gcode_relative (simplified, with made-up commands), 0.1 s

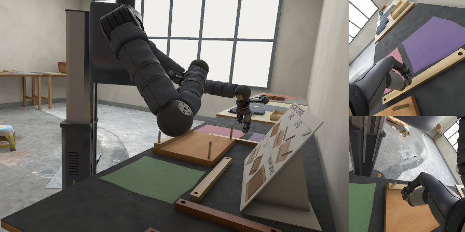R 262 -41 963, -1 0 -100, -51 86 0, 0, tips 15 41 124, 23 50 125, 6 50 125, -10 41 61, -22 40 55. L 645 198 873, 0 0 -100, -49 -87 0, 1, tips 15 -39 124, 24 -55 125, 6 -54 125, -10 -40 66, -21 -39 59. Base. Camera 185 -1035 1160, 8 98 -19, 100 -6 8

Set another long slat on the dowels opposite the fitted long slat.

T2 G91 G1 X-0.9 Y-0.3 Z-2.1 A0.0 B0.0 C0.0 S33.6
T2 M100 (thumb) 0.2 7.2 -0.3
T2 M100 (index) 0.0 -5.1 -0.6
T2 M100 (middle) 0.1 -7.0 -0.3
